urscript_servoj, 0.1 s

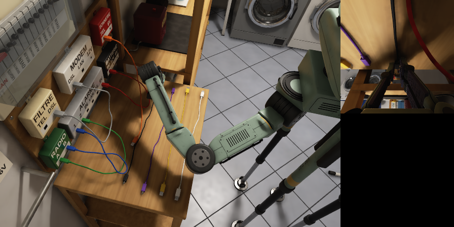R joints -47 74 75 103 -99 -80 37, 731 -156 28, 0 -57 -82, 100 0 0, 12. Torso joints 598. Base. Camera 540 638 873, 9 -60 -79, -97 -22 6
servoj([-0.8222, 1.2978, 1.3098, 1.7894, -1.7215, -1.3909, 0.6510])
rq_move(230)
set_torso([0.598])
set_base([0.000, 0.000, 0.0000])

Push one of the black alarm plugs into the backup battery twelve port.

servoj([-0.8193, 1.3119, 1.2897, 1.7888, -1.7367, -1.4057, 0.6428])
rq_move(255)
